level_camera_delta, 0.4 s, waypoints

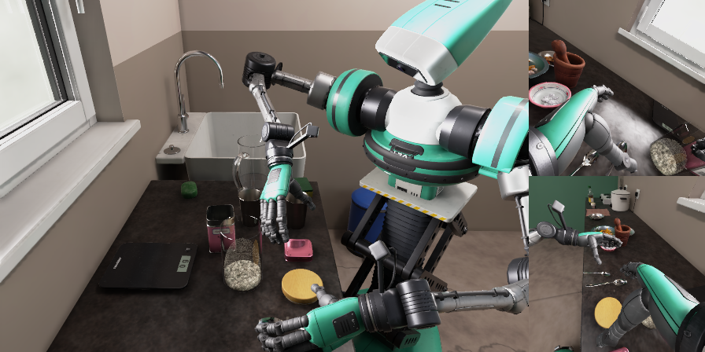R 78 478 651, 46 84 -27, -53 1 -85, 96, tips 15 -24 117, 21 117 117, 4 118 119, -13 118 115, -28 115 94. L 42 525 454, -61 46 64, 73 0 69, 96, tips 15 25 116, 21 -118 116, 4 -119 117, -13 -120 113, -28 -116 93. Camera 1466, 0 48 88, 100 0 0

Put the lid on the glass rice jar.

R521632474505463527500t500500500i500500500m500500500r500500500l500501499 L500500500t500500500i500500500m500500500r500500500l500500500
